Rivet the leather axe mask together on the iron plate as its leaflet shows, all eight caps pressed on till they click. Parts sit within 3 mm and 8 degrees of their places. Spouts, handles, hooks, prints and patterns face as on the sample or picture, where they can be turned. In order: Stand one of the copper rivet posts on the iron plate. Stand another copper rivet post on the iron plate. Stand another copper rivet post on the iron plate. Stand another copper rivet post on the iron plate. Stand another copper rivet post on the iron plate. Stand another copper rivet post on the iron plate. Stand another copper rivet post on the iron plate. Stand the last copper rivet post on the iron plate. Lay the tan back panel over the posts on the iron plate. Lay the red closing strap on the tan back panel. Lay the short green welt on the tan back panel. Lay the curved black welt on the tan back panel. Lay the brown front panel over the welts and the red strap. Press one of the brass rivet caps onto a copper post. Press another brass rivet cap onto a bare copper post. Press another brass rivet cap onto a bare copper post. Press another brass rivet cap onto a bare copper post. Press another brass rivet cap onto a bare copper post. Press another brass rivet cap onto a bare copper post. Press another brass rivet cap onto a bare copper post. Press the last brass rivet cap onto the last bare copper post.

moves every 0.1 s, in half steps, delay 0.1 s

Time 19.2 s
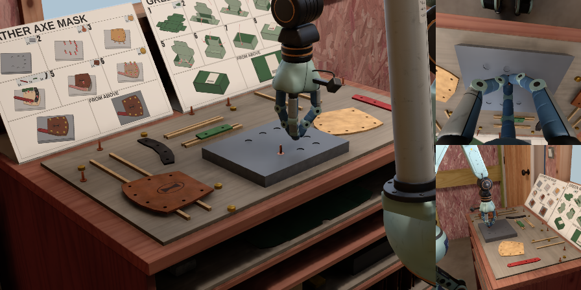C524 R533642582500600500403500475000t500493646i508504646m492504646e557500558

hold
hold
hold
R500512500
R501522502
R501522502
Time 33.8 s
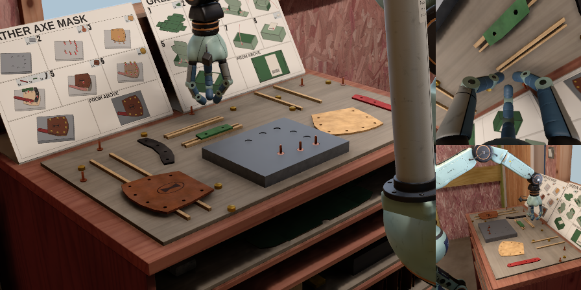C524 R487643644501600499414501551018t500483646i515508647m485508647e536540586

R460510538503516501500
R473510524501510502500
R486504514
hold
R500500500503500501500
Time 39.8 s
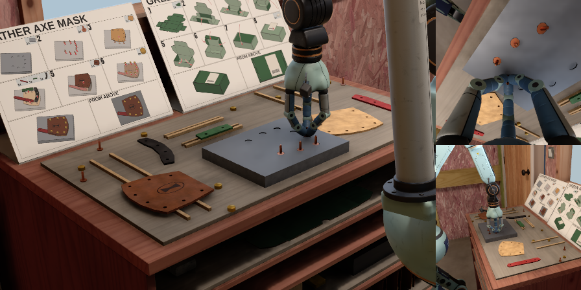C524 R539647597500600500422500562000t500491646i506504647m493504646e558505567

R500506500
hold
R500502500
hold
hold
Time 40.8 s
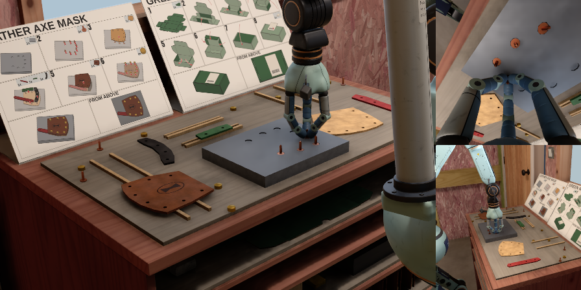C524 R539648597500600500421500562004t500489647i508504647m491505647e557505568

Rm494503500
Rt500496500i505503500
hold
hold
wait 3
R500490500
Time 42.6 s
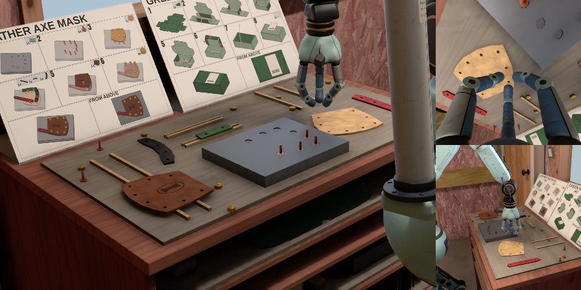C524 R550641628500600500422500562018t500483647i515508646m485508646e565509577

R534502592
R532502593
R533502595
R534504592
R535504594
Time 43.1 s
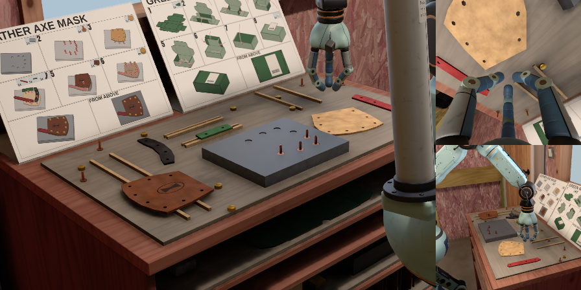C524 R560642654500600500422500562018t500483647i515508646m485508646e570519590

R533504595
R533506595
R532508593
R534508592
R530508583
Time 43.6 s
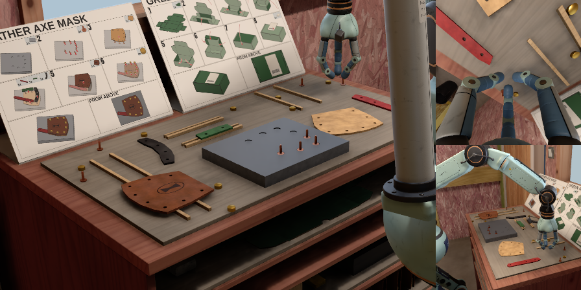C524 R569643679500600499422500562018t500483647i515508646m485508646e575537603

R524508572
R518510553
R513510536
R505506517
hold
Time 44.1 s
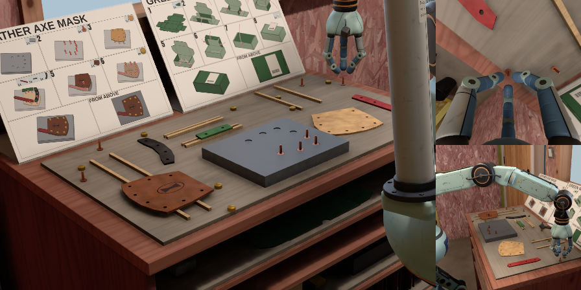C524 R574646694500600500422500562018t500483647i515508646m485508646e580557611

hold
hold
R501512502
R500526500
R500530500
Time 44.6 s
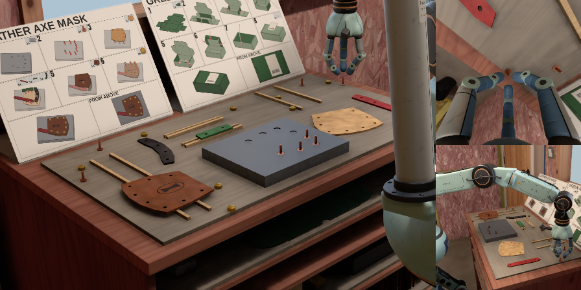C524 R574648695500600500422500562018t500483647i515508646m485508646e580559612

R498524501
R498518501
R500514500
hold
hold
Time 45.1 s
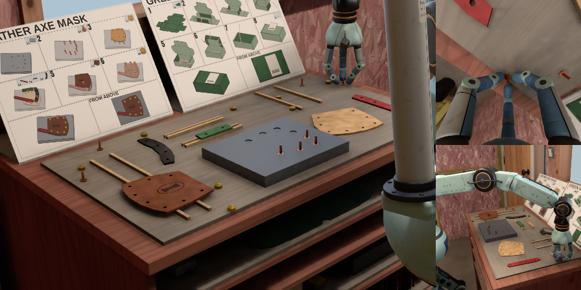C524 R574653695500600500422500562018t500483647i515508646m485508646e580562612

Rt500505500i496498500m504498500
hold
Rt500505500i496498500m504498500
Rt500505500i495497500m504498500
Rt500505500m504498500
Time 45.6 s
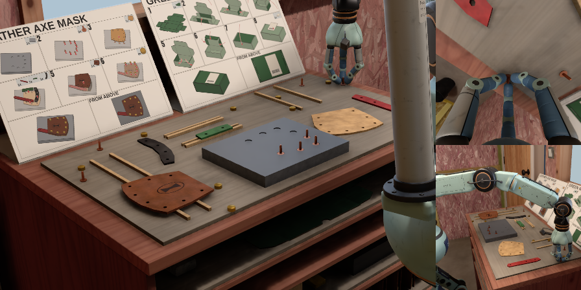C524 R574653695500600500422500562009t500488647i511506647m489506646e580562612

Rt500505500i495497500m504498500
Rt500505500i495497500m504498500
Rt500502499i498499499m502499499
Rt500504497i494496495m506496496
Rt500506495i491495493m509495494
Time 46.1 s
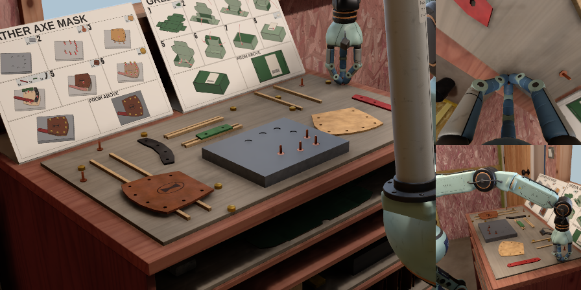C524 R574653695500600500422500562002t500492647i508505648m491505647e580562612

hold
Rt500506497i492496496m508496496
hold
hold
R499496498
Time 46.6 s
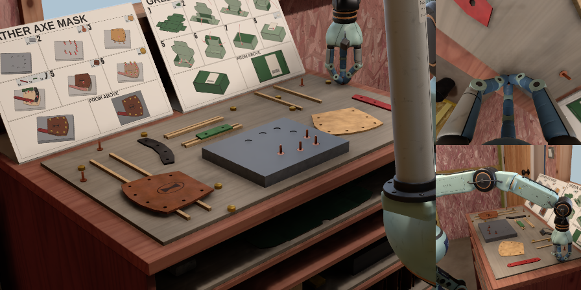C524 R574653695500600500422500562001t500492646i507504646m492504646e580562612

R497492493
R492490482
R485488469
R476484454
R470482439
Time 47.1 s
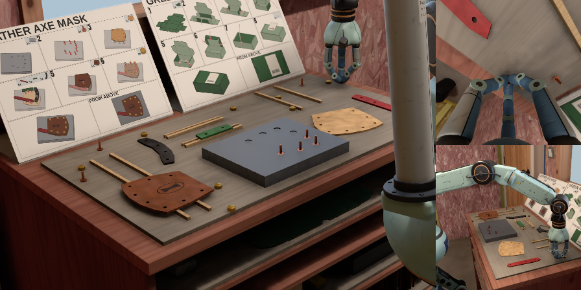C524 R572651689500600501422500562001t500492646i507504647m492504646e578555611

R467482425
R463484416
R461484410
R461486410
R459488411
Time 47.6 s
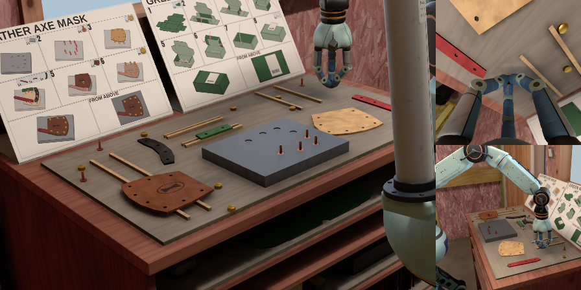C524 R562646668500600501422499562001t500492646i507504647m492504646e572533600

R459490413
R461490412
R461490410
R459492413
R459492413
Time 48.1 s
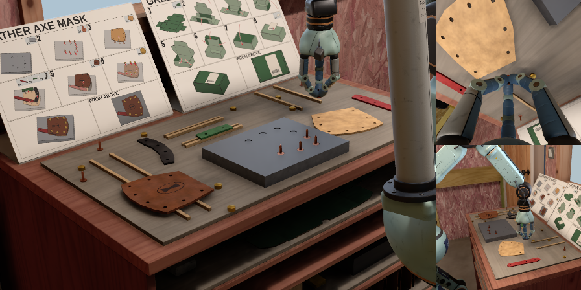C524 R551643644500600501422499562001t500492646i507504647m492504646e566518587

R459492413
R461494412
R461496410
R459496413
R463498420
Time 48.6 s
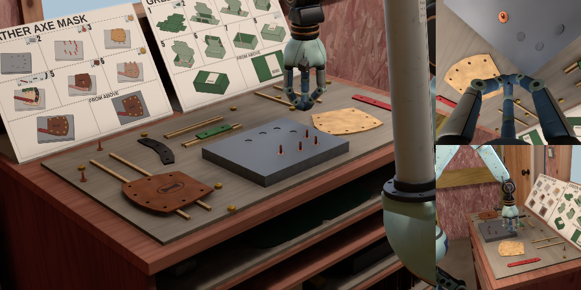C524 R540642620500600501422500562001t500492646i507504647m492504646e561509575

R469500431
R477502449
R484506468
R493504483
R498502494
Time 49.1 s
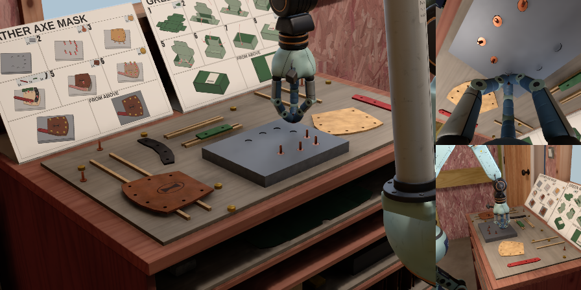C524 R533643605500600501422500562001t500492646i507504647m492504646e557505568

hold
hold
R501512502
R501522502
R500522500
R500516500
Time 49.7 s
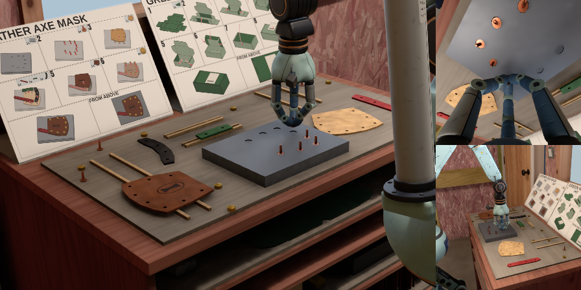C524 R533645605500600500421500562001t500492646i507504647m492504646e556507569

R500512500
R500508500
R500504500
R500504500
hold
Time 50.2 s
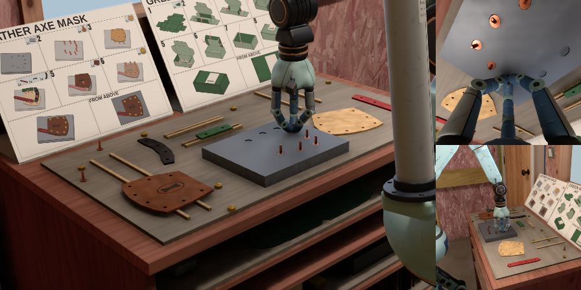C524 R533648605500600500421500562001t500492646i507504647m492504646e555509571

hold
Rt500504498i494497496m506497496
R500500500t500501500i498499499m502499499
Rt500499500i501501500m499501500
Rt500497500i503502500m497502500
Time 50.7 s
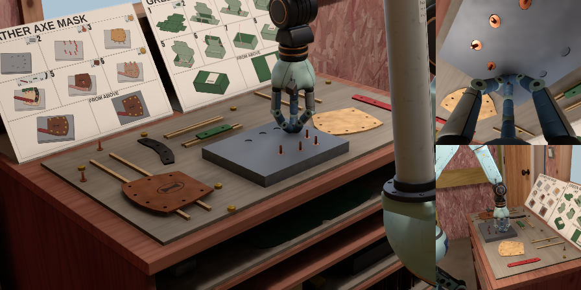C524 R533648605500600500421500562001t500492646i508504646m492504646e555509571

R500500500t500495500i504503500m496503500
Rt500492500i507504500m493504500
Rt500494500i505503500m495503500
Rt500496500
hold
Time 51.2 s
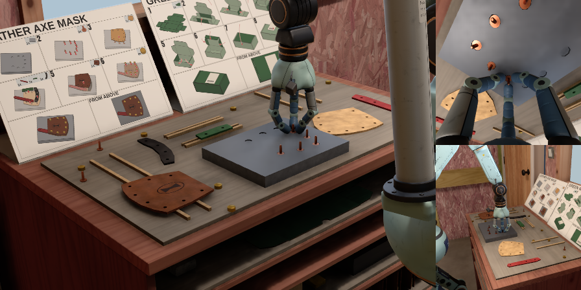C524 R533648605500600500421500562016t500484647i514508646m486508646e555509571

hold
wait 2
R500490500
R502478504
R504474520
R507478543
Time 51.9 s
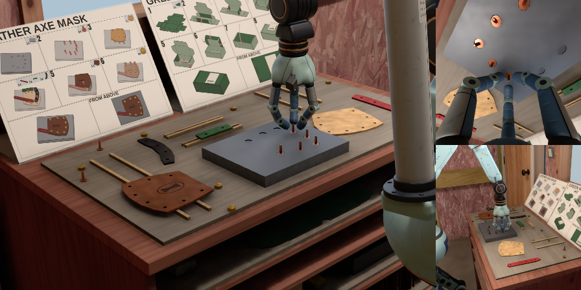C524 R534645606500600500421500562018t500483647i515509646m485509646e556507570

R511484567502498499500
R513490583502496499500
R514496592502496499500
R515498598504496498500
R515498598504496498500
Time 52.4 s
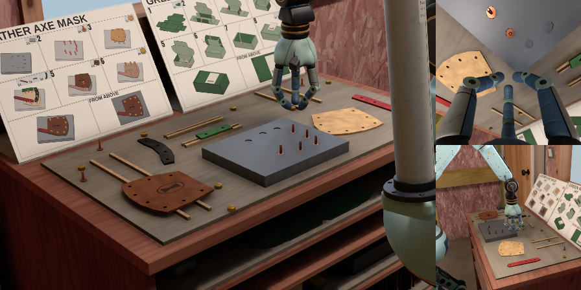C524 R537642626500600501420500560018t500483647i515509646m485509646e559510576

R517500597504496500500
R517502597504496500500
R515502598504496498500
R515502598504496498500
R515504598504496500500
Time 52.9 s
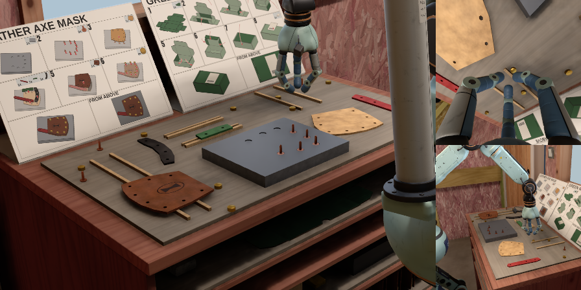C524 R541642653501600504418499557018t500483647i515509646m485509646e561521588

R515504598504496500500
R517504597504496500500
R515506600504496500500
R516508595504496500500
R513510588506496500500
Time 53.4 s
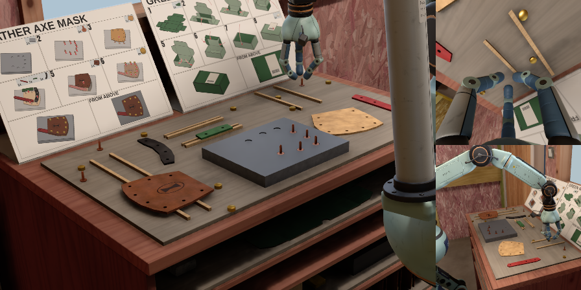C524 R545643680501600506416497554018t500483647i515509646m485509646e564538601

R512510575
R508510555504498498500
R505510537
R501506519503498501500
hold
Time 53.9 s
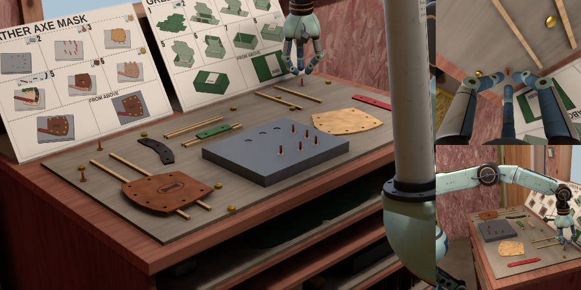C524 R548646696501600508414497552018t500483647i515509646m485509646e566559609

hold
hold
R500514500
R501526502
R501528502
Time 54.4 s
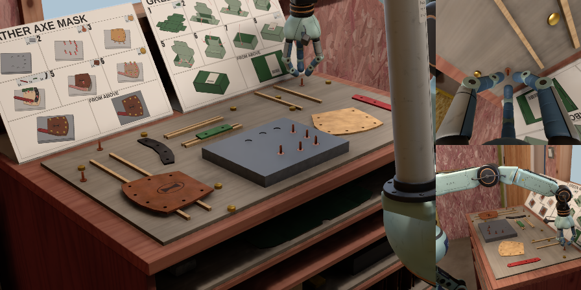C524 R548648696501600509414496551018t500483647i515509646m485509646e566560609

R500524500
R500518500
R500512500
R500506500
hold
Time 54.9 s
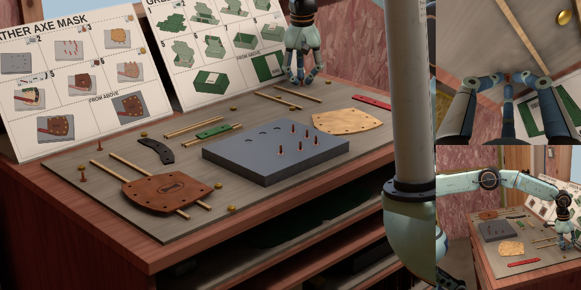C524 R548653696501600509414496551018t500483647i515509646m485509646e566564610

Rt500505500i496498500m504498500
hold
Rt500505500i496498500m504498500
Rt500505500i496497500m504498500
Rt500505500i496497500m504498500
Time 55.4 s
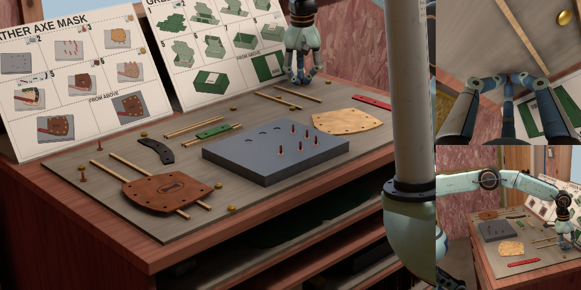C524 R548653696501600509414496551010t500488647i511507647m489507646e566564610

Rt500505500i496497500m504497500
Rt500505500i495497500m504497500
Rt500501499i498499499m501499499
Rt500504497i494497496m505497496
Rt500507496i491495494m509495494
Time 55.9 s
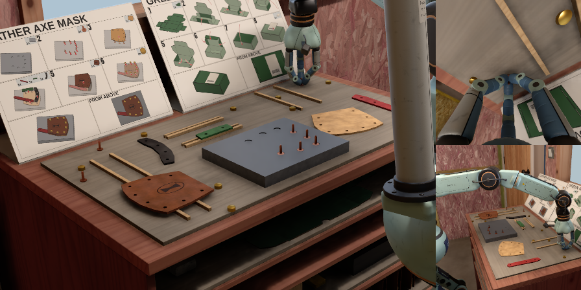C524 R548653696501600509414496551002t500492647i508504647m491505647e566564610

hold
Rt500506497m508496496
hold
hold
R499496498
